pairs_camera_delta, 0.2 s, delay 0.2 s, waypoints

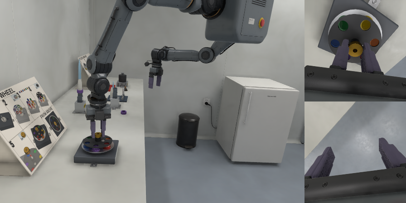R 16 -109 1578, -9 96 28, 50 -20 84, 94. L -224 133 965, -7 95 30, 93 -5 37, 29. Base. Camera 513, 7 -96 -29

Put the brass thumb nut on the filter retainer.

R: position x=+0 y=+0 z=-1 | L: position x=+0 y=+1 z=-3 rotation rx=-3.8 ry=+45.4 rz=+13.7 grip=-29 | base forward=+0 left=+0 turn_left=+0.0
